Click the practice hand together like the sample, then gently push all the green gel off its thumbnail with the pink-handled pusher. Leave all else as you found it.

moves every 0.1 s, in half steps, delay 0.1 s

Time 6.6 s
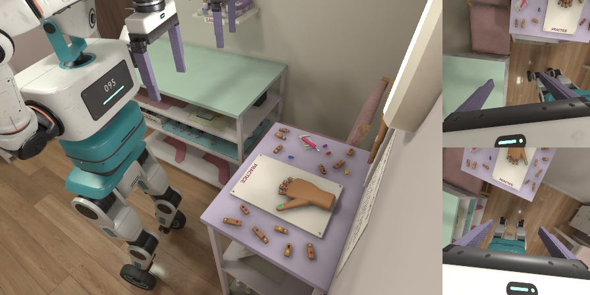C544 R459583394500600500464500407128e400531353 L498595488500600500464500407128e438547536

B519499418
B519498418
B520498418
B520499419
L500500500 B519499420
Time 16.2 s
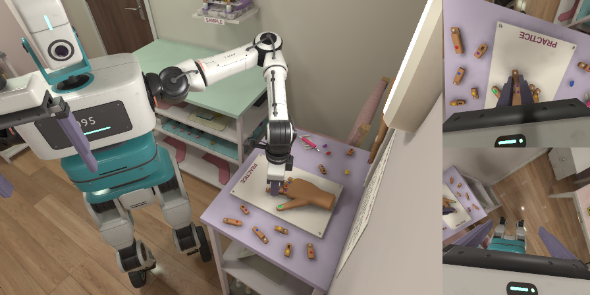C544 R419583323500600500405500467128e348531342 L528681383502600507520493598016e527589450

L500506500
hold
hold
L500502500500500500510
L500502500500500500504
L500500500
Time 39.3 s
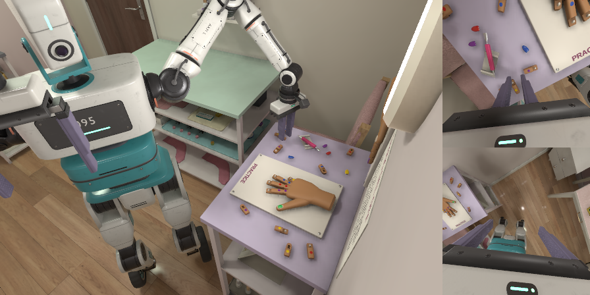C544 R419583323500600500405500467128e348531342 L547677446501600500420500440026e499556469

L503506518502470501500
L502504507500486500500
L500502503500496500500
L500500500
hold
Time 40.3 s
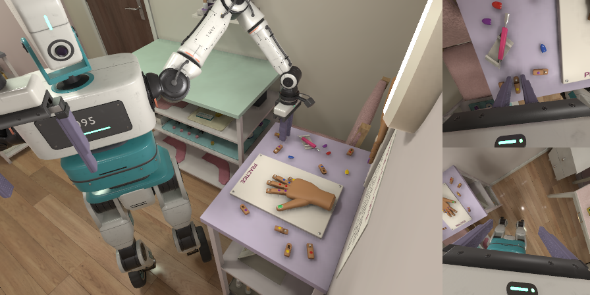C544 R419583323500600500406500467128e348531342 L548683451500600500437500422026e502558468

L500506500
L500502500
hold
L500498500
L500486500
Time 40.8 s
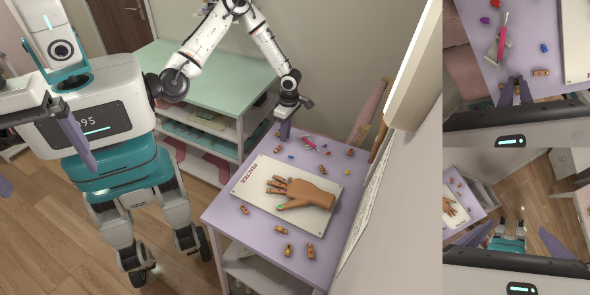C544 R419583323500600500405500467128e348531342 L548685451500600500437500422015e503559468

L498472499500496500500
L498468490500474500500
L497468479500450500500
L493468465502426501500e502460457
L489470451499410502500e507454443
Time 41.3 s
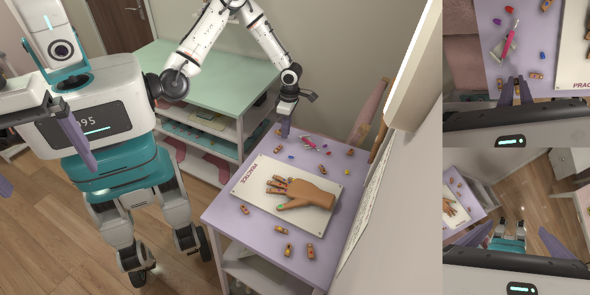C544 R419583323500600500405500467128e348531342 L548677447501600500460500408015e501554466

L488474440500404500500e509458437
L488480437500402500500e509462434
L487488436498402499500e507474448
L488490437497402500500e505486467
L488494437497402500500e505492473
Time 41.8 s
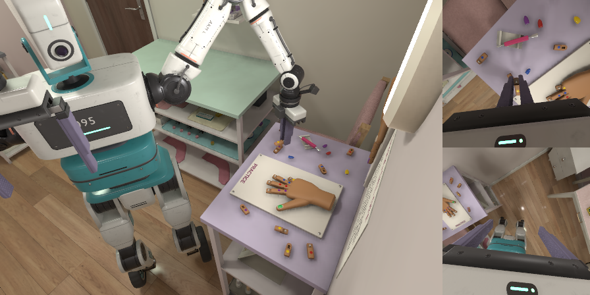C544 R419583323500600500406500467128e348531342 L544672431500600501548501412015e503543449

L487498436498402499500e508498478
L487500436498402499500e510496469
L487504436498402499500e515500468
L487510439500402500500e518502457
L488516440499406502500e519502450
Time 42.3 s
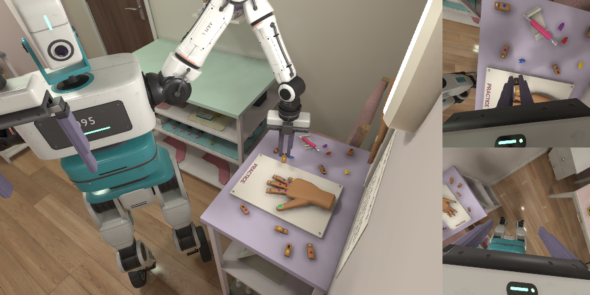C544 R419583323500600500406500467128e348531342 L540672413500600501599500486015e506542440

L490520450497416500500e516504448
L494522461498428499500e514504446
L495518475498448499500
L498514487498468499500
L498510496500484500500
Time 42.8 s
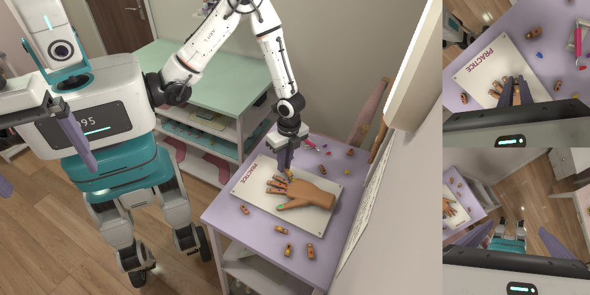C544 R419583323500600500406500467128e348531342 L538677403500600500587500549015e511543426

hold
L500500500
hold
hold
L500506503
L500514506497498500500
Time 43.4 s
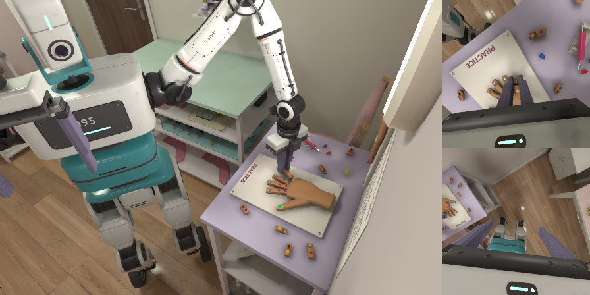C544 R419583323500600500406500467128e348531342 L538678402500600500585500553015e511543424

L502514504
L503510500
L501508498
L500510497
hold
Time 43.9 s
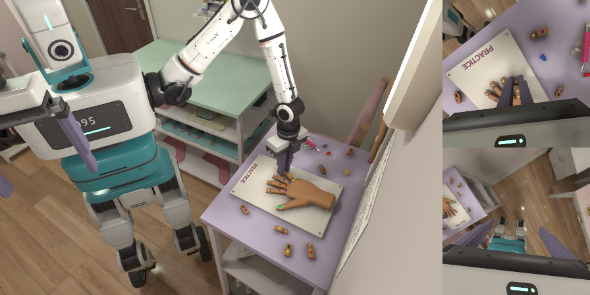C544 R419583323500600500405500467128e348531342 L538681403500600499585500553015e513545424

hold
hold
L500500500500500500510
L500500500500500500504
hold
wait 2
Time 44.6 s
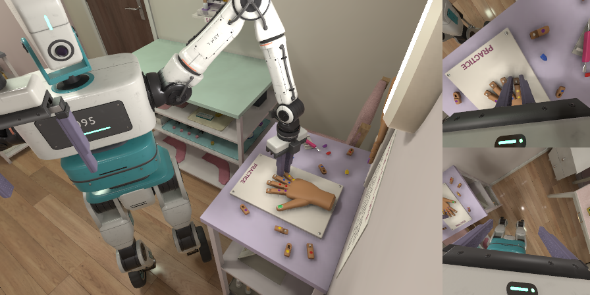C544 R419583323500600500405500467128e348531342 L538682403500600499585500553019e514546424

hold
L500498500
L500482500
L501468498
L514476478
L528494455
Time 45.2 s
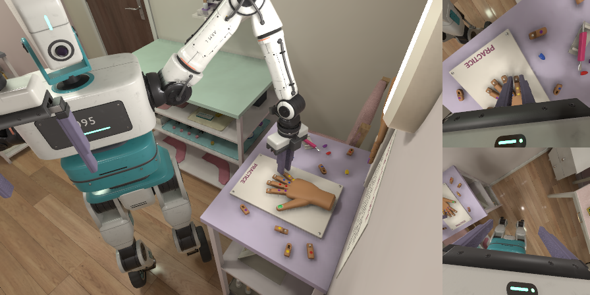C544 R419583323500600500406500467128e348531342 L539677402500600499584500553019e511544425

L524504463
L510502485
hold
L499498502500500500481
L500500500
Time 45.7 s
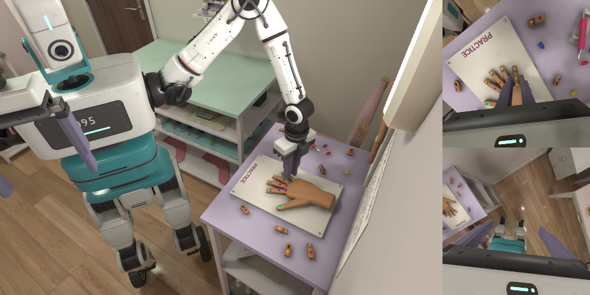C544 R419583323500600500406500467128e348531342 L543677396500600499585500553019e513546423

hold
hold
L500502500
L500510500
L500518500
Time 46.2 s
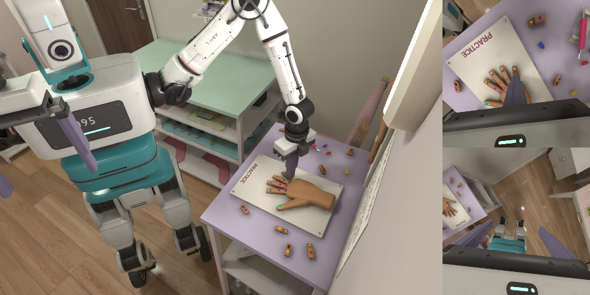C544 R419583323500600500406500467128e348531342 L543678396500600500585500553000e513546423

L500522500
L499526502
L499528502
hold
hold
hold
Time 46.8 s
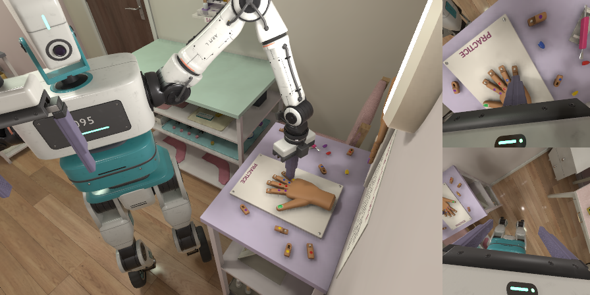C544 R418583323500600500405500467128e348531342 L543679396501600500585500553000e514547421

L499512502
L499498502
L499484502
L499470504500504500527
L498462524500526500500
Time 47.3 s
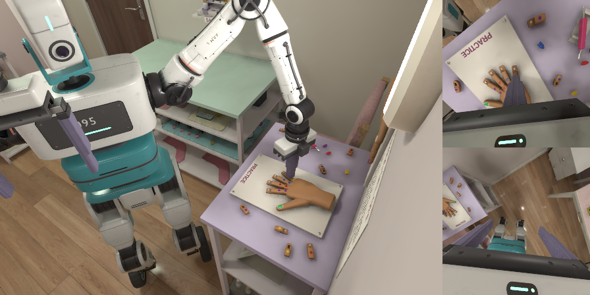C544 R419583323500600500406500467128e348531342 L543675396500600500585500552000e512545424

L497460550500552500500
L498468582500576500500e467488590
L494482608500592500500
L492502617500600500500
L493520615501600498500
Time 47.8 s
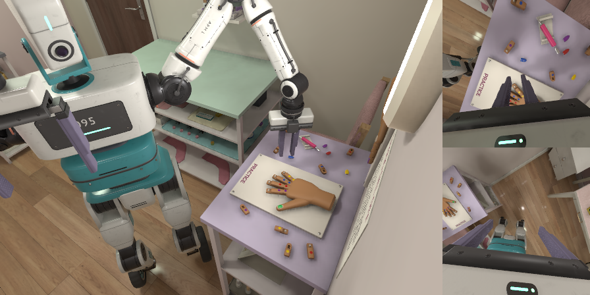C544 R419583323500600500406500467128e348531342 L542669416500600499600500492027e505542444

L493536597503588500500
L494544574503572500500
L498540546503550500500
L500528521503532500500
L502514507
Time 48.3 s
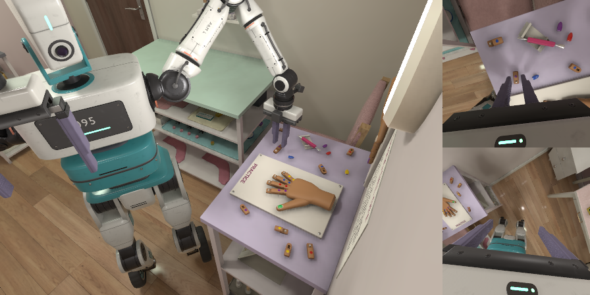C544 R419583323500600500405500467128e348531342 L540678436500600499573499432027e501551463

L500504503500504500500
hold
L500500500
L500502500
L501512498
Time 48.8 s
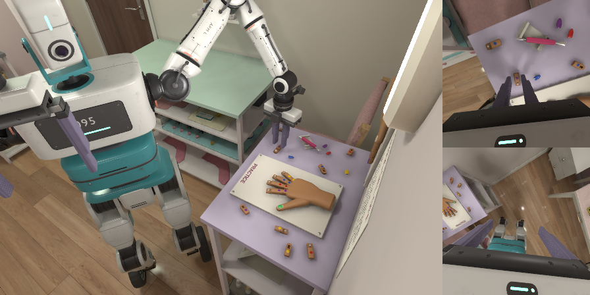C544 R419583323500600500405500467128e348531342 L540679437500600499570499429027e502552463

L501520498503500500500
L503520500
L503512500500500500473
hold
hold
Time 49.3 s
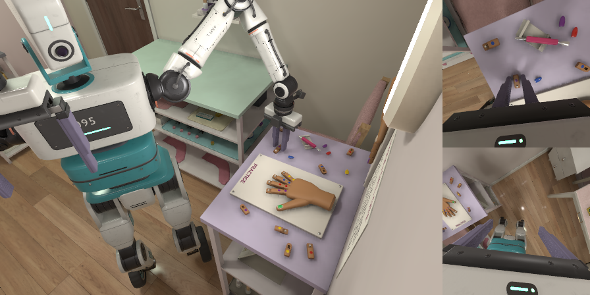C544 R419583323500600500406500467128e348531342 L541683437500600500570500429027e505554462

L500500500
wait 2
L500498500
L500486500
L498472496500502500500
L491466477500514500500
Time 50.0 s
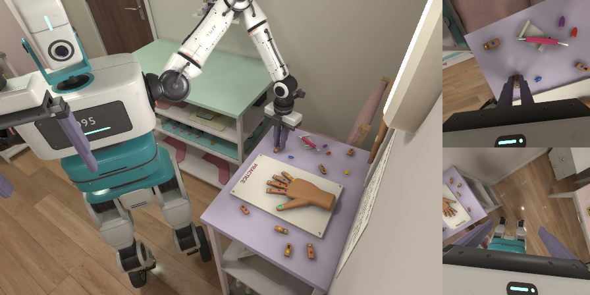C544 R419583323500600500405500467128e348531342 L541682437500600500570500429016e504553462

L482468450500530500500
L473474421500544500500
L466478402500552500500
L463486392500556500500
L462492391500556500500
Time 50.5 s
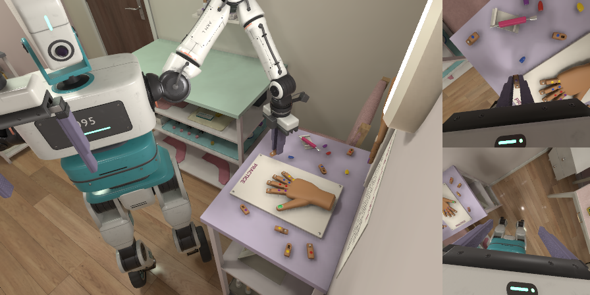C544 R419583323500600500405500467128e348531342 L535674421500600501545500411016e503550459

L460498390499556502500
L463502392499554502500
L467508406499548502500
L473512424499540502500
L482514448497528500500
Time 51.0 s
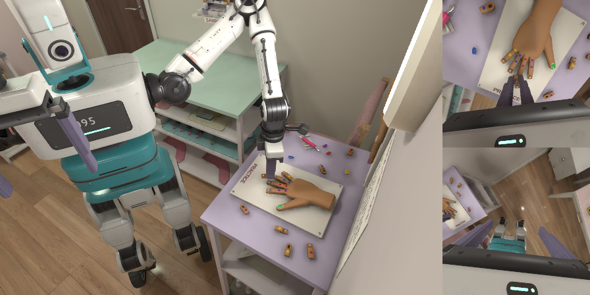C544 R419583323500600500406500467128e348531342 L525673392500600501495501400016e516559449

L490514468497518500500
L495508485
Le502498494
L500500500
hold
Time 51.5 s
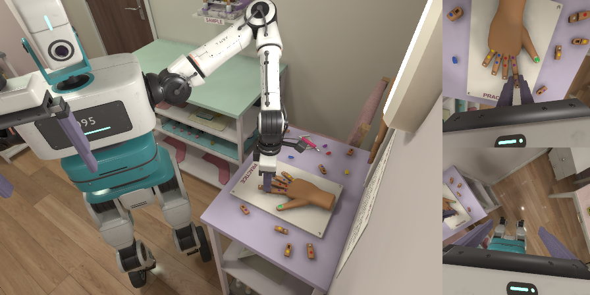C544 R419583323500600500406500467128e348531342 L522676384500600500480500402016e522565446

L500502500
L500508500500502500500
L497514500
L500514500
L502510501
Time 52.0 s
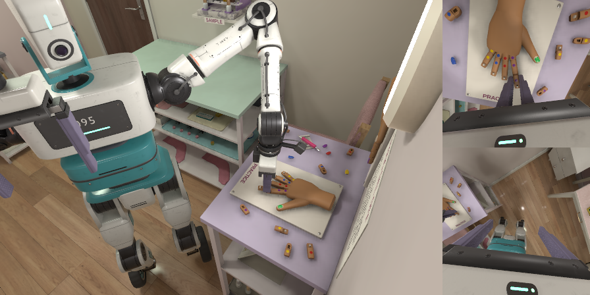C544 R419583323500600500405500467128e348531342 L522678384500600500479500402016e522566445

L500510500
L500510500
hold
hold
L500502500500500500510
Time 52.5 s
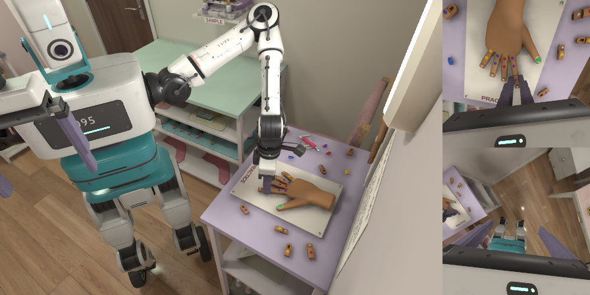C544 R419583323500600500406500467128e348531342 L522680384500600500479500402016e523567444

L500502500500500500504
hold
hold
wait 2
L500494500
L500482500
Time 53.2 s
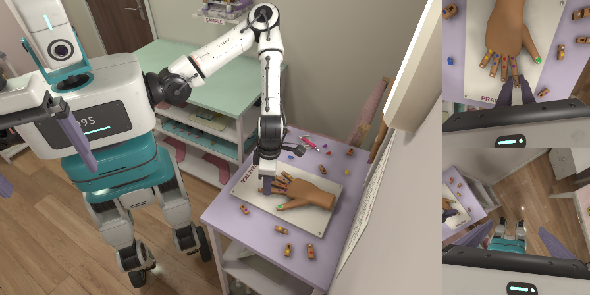C544 R419583323500600500405500467128e348531342 L522680384500600500479500402020e523567444

L500480500
L500492500
hold
L503502500500500500480
hold
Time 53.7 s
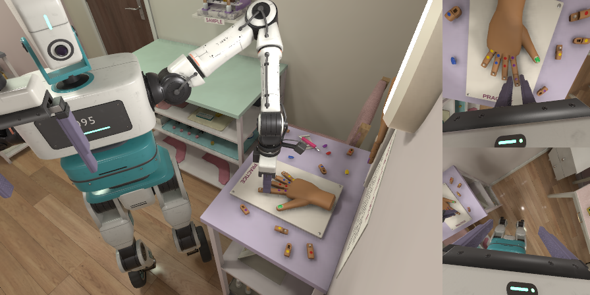C544 R419583323500600500406500467128e348531342 L522677384500600500479500402020e522566445

hold
hold
hold
hold
L500502500
L500510500
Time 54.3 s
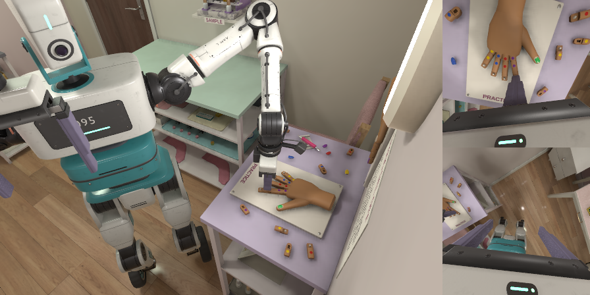C544 R419583323500600500406500467128e348531342 L522677384500600500479500402000e522566445

L500518500
L499522502
L499530502
L499532502
hold
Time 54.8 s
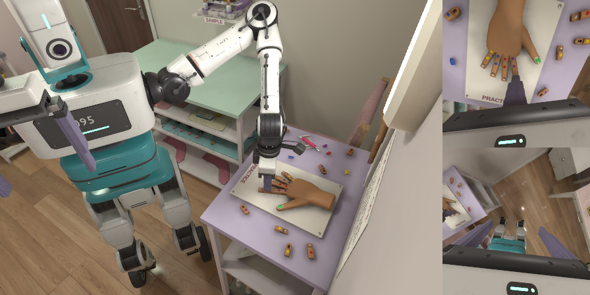C544 R418583323500600500406500467128e348530342 L522679384501600500479500402000e523567445

hold
L499514502
L499500502
L499486502
L500474497500504500528
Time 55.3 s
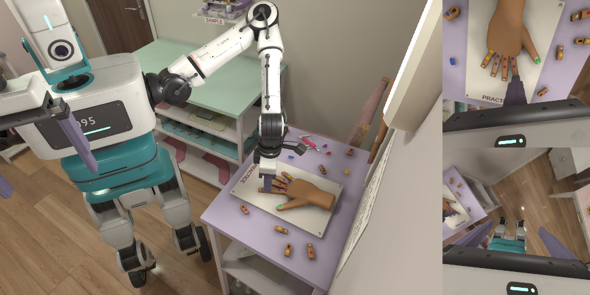C544 R419583323500600500405500467128e348531342 L522678384500600500479500402000e523567445

L511470475500522500500
L522476453500540500500
L525488450500542500500
L522496456500538500500
L521496457500536500500
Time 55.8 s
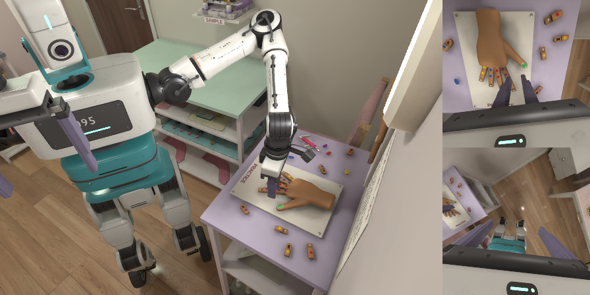C544 R419583323500600500406500467128e348531342 L526672375500600500454500411028e525571444

L519496456500536500500
L520498459498534499500e518562476
L521500463498530499500e510518469
L518500463500530500500e505474454
L515502461500530500500e500450445
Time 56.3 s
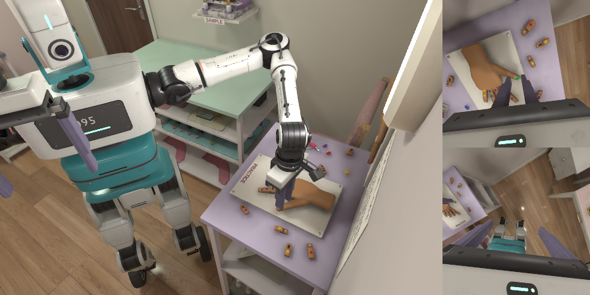C544 R419583323500600500405500467128e348531342 L532672365500600500428500431028e530585438

L515502461498530499500e496450444
L517502462498530499500e495462451
L523504454500540500500e497476442
L537508426500562500500
L543516410500574500500
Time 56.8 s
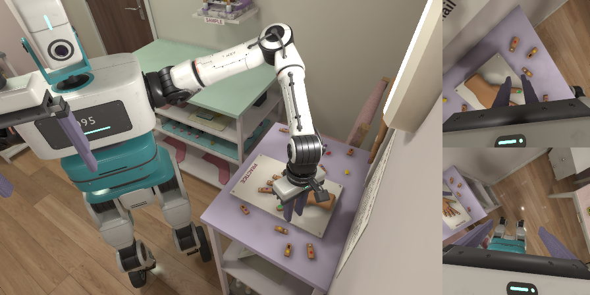C544 R419583323500600500406500467128e348531342 L537673352500600501408501460028e530574422

L538524416499570502500
L529526438497558500500
L520522462498540499500
L511516481498522499500
L505508494498510499500
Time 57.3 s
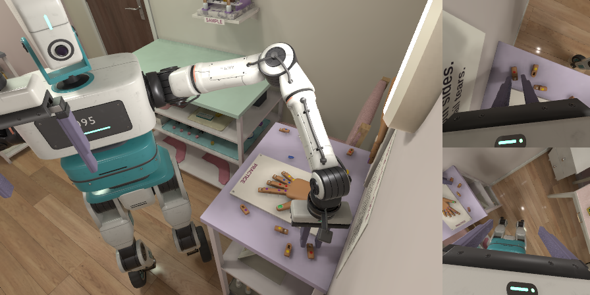C544 R419583323500600500406500467128e348531342 L545679335500600501401500513028e528578399

L503502500
hold
L500500500
L500506500
L502522501e497500492
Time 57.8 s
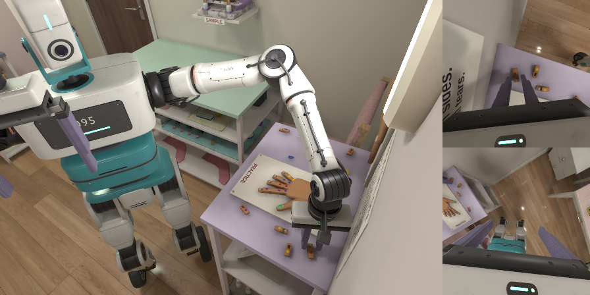C544 R419583323500600500405500467128e348531342 L546679334500600500401500514028e528578399

L503530503e495500488
L502524501e497502492
L500514500500498500472e498502496
hold
hold
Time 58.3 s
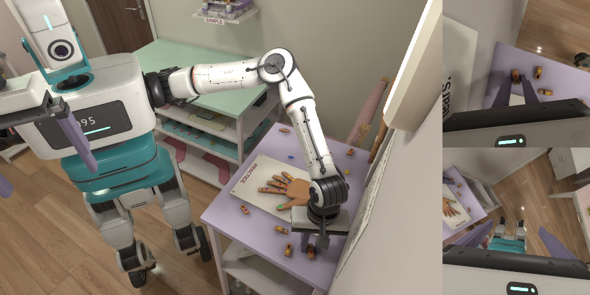C544 R419583323500600500405500467128e348531342 L546685335500600500401500513028e527579397

hold
hold
hold
L500494500
L500482500
L497468510500494500500
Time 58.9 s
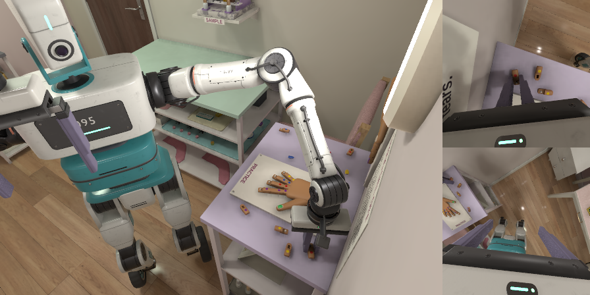C544 R419583323500600500406500467128e348531342 L546684335500600500401500513016e527579397

L487456534500476500500
L475454560500460500500
L463462587500448500500
L458472601502444501500
L459484594502448501500
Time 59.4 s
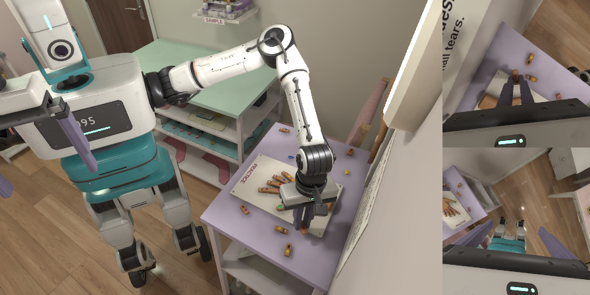C544 R419583323500600500406500467128e348531342 L540673350501600499402501480016e528572413

L465492581502454501500
L467496572502460501500e492506574
L466498576503460503500e477468557
L464502588503454500500e464438548
L462506594503448500500e455428543
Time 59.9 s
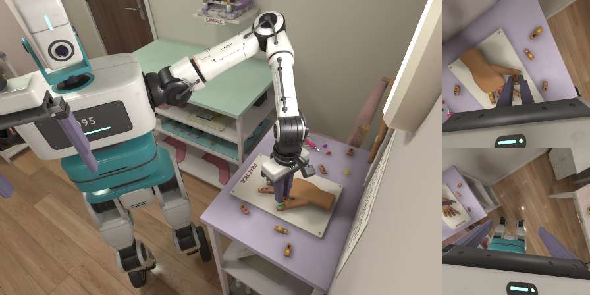C544 R419583323500600500405500467128e348531342 L530671371500600499419500442016e527571437

L460512592502448501500e453432533
L464520588500450503500
L471524570502460501500
L481526544502472501500
L490520521502484501500
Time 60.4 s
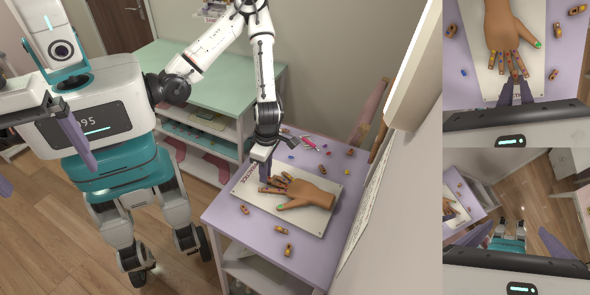C544 R419583323500600500406500467128e348531342 L520676393500600499451500413016e515555446

L498510509
hold
L500500500
hold
L500504500
L500512500
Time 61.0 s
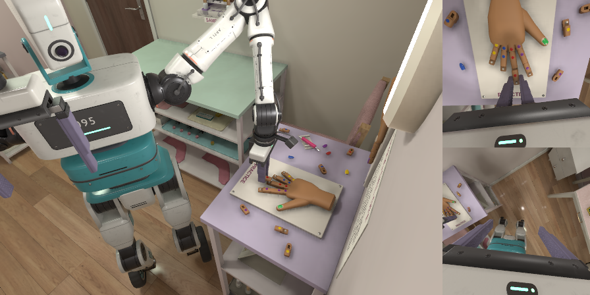C544 R419583323500600500406500467128e348531342 L520678395500600500455500411016e515555446

L500514500501498498500
L501512498
L501508498
L501508498
L500508500
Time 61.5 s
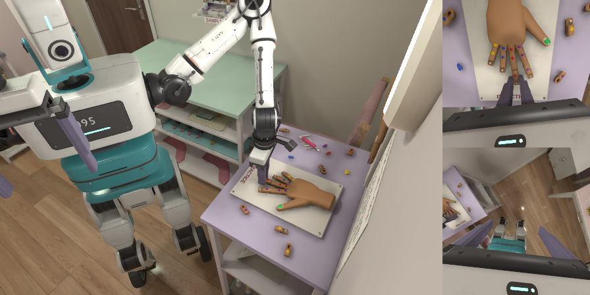C544 R419583323500600500405500467128e348531342 L520681395500600500456500410016e517557444

hold
hold
L500502500500502500510
L500502500500502500505
hold
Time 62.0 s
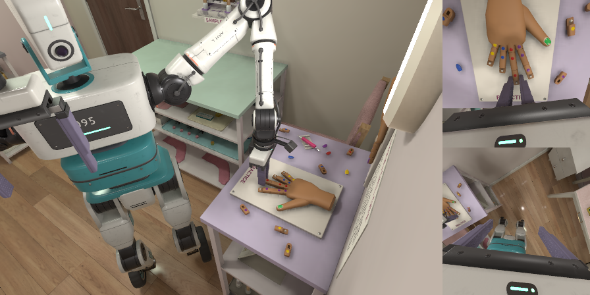C544 R419583323500600500405500467128e348531342 L520682395501600500455501411016e518557444

hold
L500490500
L500470500
L508468497
L522486490
